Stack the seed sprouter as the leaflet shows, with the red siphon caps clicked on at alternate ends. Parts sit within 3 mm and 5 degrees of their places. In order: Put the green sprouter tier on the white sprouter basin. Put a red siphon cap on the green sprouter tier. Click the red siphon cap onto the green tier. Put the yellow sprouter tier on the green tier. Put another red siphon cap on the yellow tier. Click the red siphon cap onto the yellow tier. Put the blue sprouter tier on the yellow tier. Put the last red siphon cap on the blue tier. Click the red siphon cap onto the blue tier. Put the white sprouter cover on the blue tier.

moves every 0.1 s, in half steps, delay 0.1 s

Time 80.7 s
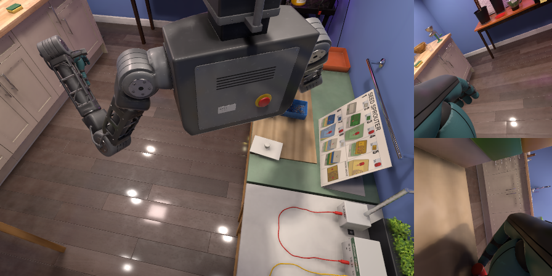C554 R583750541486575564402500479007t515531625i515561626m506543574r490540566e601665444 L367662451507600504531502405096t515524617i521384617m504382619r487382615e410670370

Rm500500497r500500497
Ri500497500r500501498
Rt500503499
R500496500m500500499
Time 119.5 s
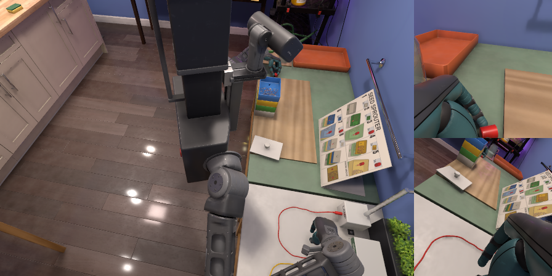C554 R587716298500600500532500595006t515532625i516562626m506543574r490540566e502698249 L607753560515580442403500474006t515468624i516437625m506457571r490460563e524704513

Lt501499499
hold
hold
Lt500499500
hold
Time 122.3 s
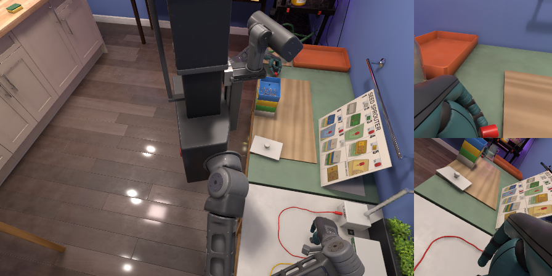C554 R587715298500600500532500595006t515532625i516562626m506543574r490540566e502698249 L607751560515580442403500474006t516468624i516437625m506457571r490460563e523704513

R500466500e500464500 L500466500e500464500
R500458500e500458500 L500458500e500458500
R500448500e503454499 L500450500e497456501
R500444500e505452498 L500444500e497456501
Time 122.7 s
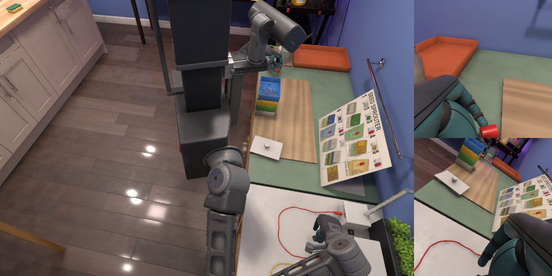C554 R587707298500600500532500595006t515532625i516562626m506543574r490540566e502691249 L607743560515580442403500474006t516468624i516437625m506457571r490460563e523697513

R500446500e503452499 L498448499e497456501
R500450500e503452499 L498450499e500454500
R500454500e500452500 L500454500e503452499
R500456500e500454500 L500454500e502452501
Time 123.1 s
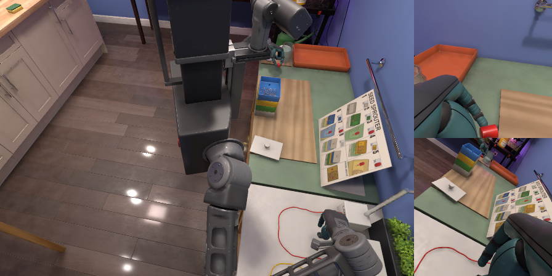C554 R587696299500600500532500595006t515532625i516562626m506543574r490540566e503681249 L606732560515580442403500474006t516468624i516437625m506457571r490460563e523688513

R500452500e501452498 L501452498e500452500
R500450500e503452499 L500450500e499452502
R500454500e500452500 L500454500e502452501
R500454500e500454500 L500456500e502452501
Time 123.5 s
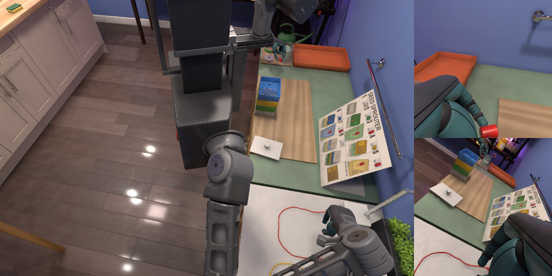C554 R587687298500600500532500595006t515532625i516562626m506543574r490540566e503671249 L607723560515580442403500474006t516468624i516437625m507457571r490460563e523678513

R500454500e500452500 L500454500e500452500
R500452500e501452498 L500452500e500452500
R500452500e501452498 L500450500e500452500
R500452500e500452500 L500452500e500452500
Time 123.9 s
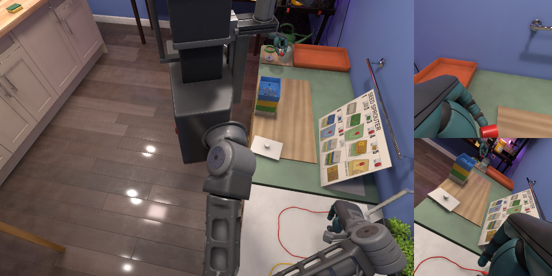C554 R587677299500600500532500595006t515532625i516562626m506543574r490540566e503662249 L607713560515580442403500474006t516468624i516437625m506457571r490460563e523669513

R500452500e500454500 L500452500e500452500
R500454500e500454500 L500454500e500452500
R500454500e500454500 L500454500e502452501
R500454500e500452500 L500454500e500454500
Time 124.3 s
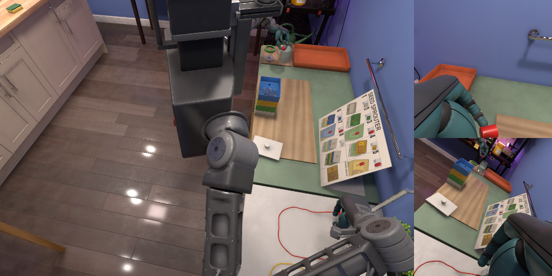C554 R587668299500600500532500595006t515532625i516562626m506543574r490540566e503652249 L607703560515580442403500474006t516468624i516437625m507457571r490460563e523659513

R500456500e500454500 L500454500e502454501
R500454500e500454500 L500454500e500454500
R500452500e500454500 L500454500e500454500
R500454500e500454500 L500454500e500454500
